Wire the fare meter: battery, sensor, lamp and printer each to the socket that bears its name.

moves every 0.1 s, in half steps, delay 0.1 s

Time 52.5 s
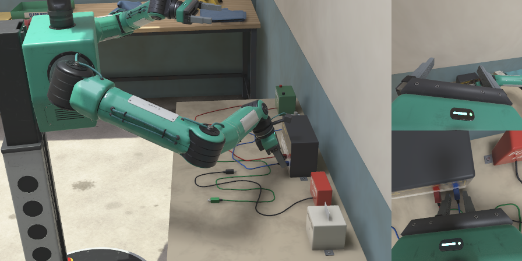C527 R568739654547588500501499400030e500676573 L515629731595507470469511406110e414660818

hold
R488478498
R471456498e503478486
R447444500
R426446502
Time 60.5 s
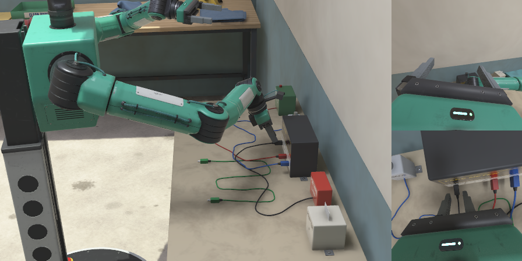C527 R563732691544590503509499400030e504674603 L515630731595507470469511406110e414660818

R442462493501434503500
R448478494500422504500e502480435
R448488494498418503500e500480443
R448492494499416502500
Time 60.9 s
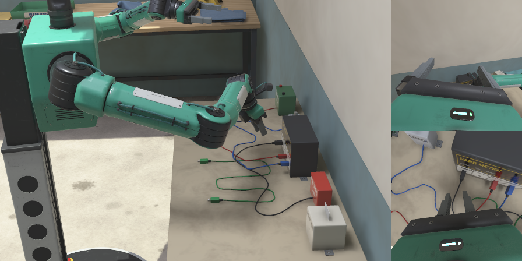C527 R551726690534591525560499420030e505670588 L515629731595507470469511406110e414660818

R448496491499418502500
R445498487498418503500
R445502487498418503500
R448502487499418502503
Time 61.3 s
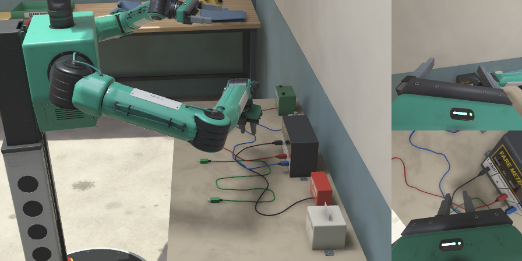C527 R539726688512592538596499472030e504668580 L515629731595507470469511406110e414660818

R447504484497418501500
R445504483497418501500
R445506483497416501500
R448506482498416499500
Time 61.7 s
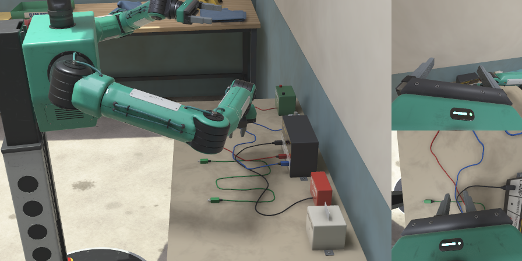C527 R527728685487593535594500534033e503668578 L515630731595507470469511406110e414660818

R448508482498416499500
R449512480498418499500
R452514480499418497500
R454514481499418497500
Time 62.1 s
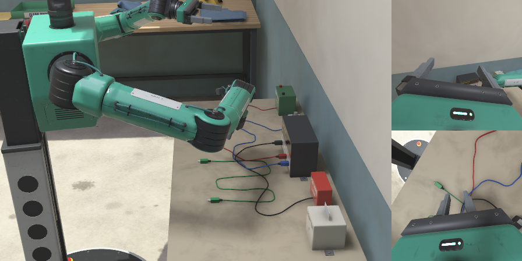C527 R516731681470593520555500583033e504669582 L515630731595507470469511406110e414660818

R452518480499418497500
R454524481499424497500
R454528483498446499500
R458526485500470500500
